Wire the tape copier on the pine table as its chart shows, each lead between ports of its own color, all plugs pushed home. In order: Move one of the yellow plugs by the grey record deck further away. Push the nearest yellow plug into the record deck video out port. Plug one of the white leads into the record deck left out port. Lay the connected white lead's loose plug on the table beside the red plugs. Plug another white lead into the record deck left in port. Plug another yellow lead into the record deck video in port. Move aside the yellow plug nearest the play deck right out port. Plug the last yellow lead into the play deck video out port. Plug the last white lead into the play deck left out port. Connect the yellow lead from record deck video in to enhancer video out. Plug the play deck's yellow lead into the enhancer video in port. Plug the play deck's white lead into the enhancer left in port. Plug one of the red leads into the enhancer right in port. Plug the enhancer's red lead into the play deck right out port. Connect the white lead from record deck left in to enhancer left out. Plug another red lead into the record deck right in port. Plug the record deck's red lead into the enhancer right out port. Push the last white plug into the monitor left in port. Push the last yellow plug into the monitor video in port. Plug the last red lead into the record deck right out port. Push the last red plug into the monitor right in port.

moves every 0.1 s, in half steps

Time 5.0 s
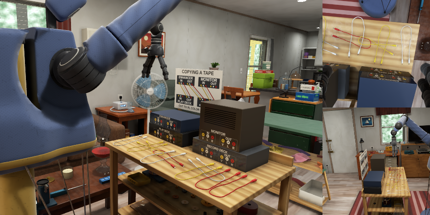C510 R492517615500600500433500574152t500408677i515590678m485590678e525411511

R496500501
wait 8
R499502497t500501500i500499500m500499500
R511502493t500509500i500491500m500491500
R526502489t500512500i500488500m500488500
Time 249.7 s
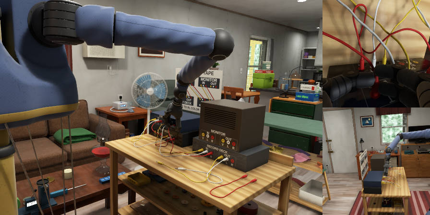C510 R518598634484590540441459570001t500486657i515506659m485513660e554479501

Rt500512493i500490494m500489494
hold
Rt500512494
R501498503i500490495
R496498499t500511494m500489495
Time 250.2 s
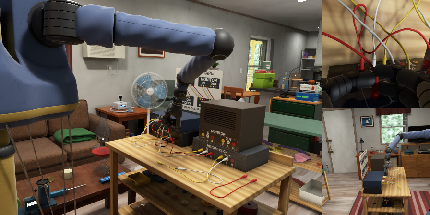C510 R518598634484590540441459570000t500487657i515505659m485513660e554479501

R494498498t500506496i500496497m500493496
Rt500497500i500508500m500502499
Rt500491502i500515501m500507500
Rt500491502i500515500m500508500
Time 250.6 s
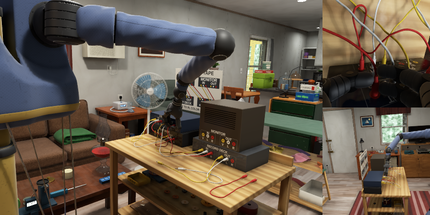C510 R517598633484590540441459570009t500483658i515512660m485516659e554479500

R496500499t500493501
Ri500504500
Rt500500499m500501500
hold
R496500499
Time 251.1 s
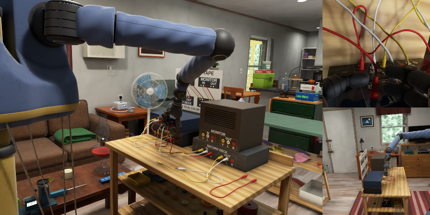C510 R517598633484590540441459570022t500477658i515522660m485522660e554479500

R495498496
R492484485
R490470470500498500500
R494462446498488499500
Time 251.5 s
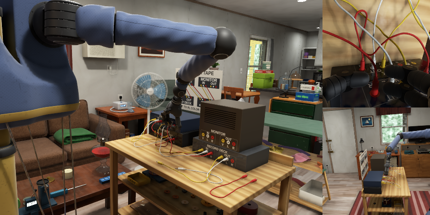C510 R517596631484590540441459569022t500477658i515522660m485522660e555477497

R498462424496476499500
R508470414493460496500
R511484416491446495500e506452468
R512494422490438493500
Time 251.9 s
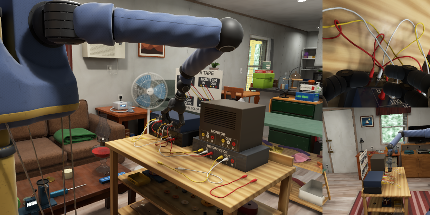C510 R517589615478592533426462556022t500477658i515522660m485522660e557469486

R512498426488434490500
R510500428488432490500
R509500430491434489500e496456513
R510500428493434487500e496454511
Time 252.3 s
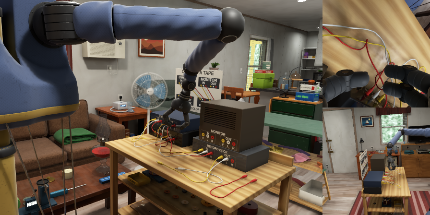C510 R520588599473595516406470517022t500477658i515522660m485522660e557461485

R508498425493434487500e497458510
R508498427495434488500e496460505
R508504427496434486500
R508502425498434485500
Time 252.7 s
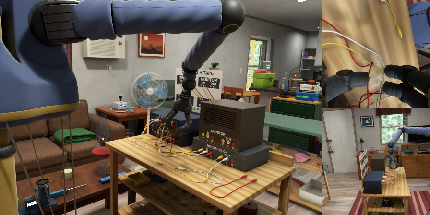C510 R523588580479598500408480466022t500477658i515522660m485522660e556454485

R508498427500434485500e501484471
R507500425502434488500e503502457
R507502425502434488500
R508502425504436487500
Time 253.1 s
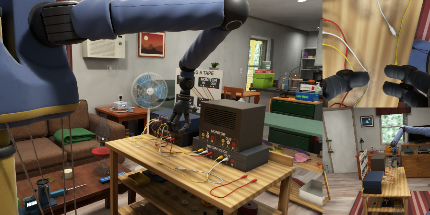C510 R526588564490599495434489426022t500477658i515522660m485522660e557452475

R507506425505438489500e501518421
R507528429507442492500e503538415
R508558433506450494500e500540431
R507580452506466495500e500536460
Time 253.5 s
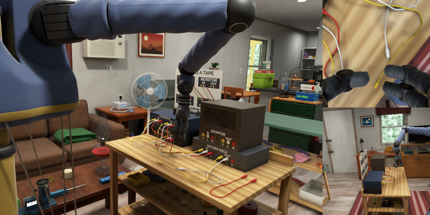C510 R528594549498600498471497404022t500477658i515522660m485522660e557457460

R500596465503480497500e500546479
R502594473503486497500e501542490
R501590475503488497500e500544487
R500568479503490499500e498544479
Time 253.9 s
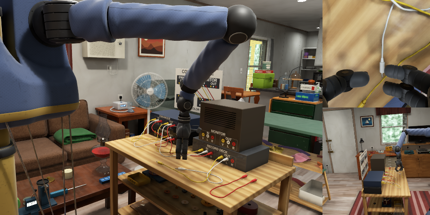C510 R529614543500600499484499401022t500477658i515522660m485522660e557467459

R499548483503494499500
R500520492e498524474
Re498512485
hold
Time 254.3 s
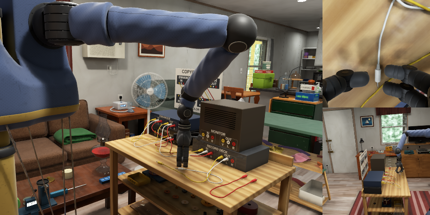C510 R529620541500600500486500401022t500477658i515522660m485522660e557473456

R496502501
hold
hold
R499510497500496500500
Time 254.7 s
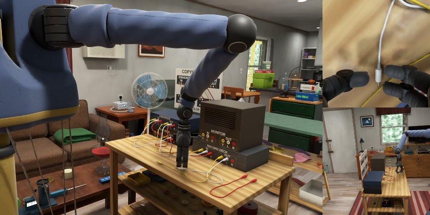C510 R529620541500600500486500401022t500477658i515522660m485522660e557473456

R501520498500494500500e499518489
R501524498e497528489
R499524497501498498500t500504500i500496500m500496500e498526487
R499520497501498498500t500505500m500495500
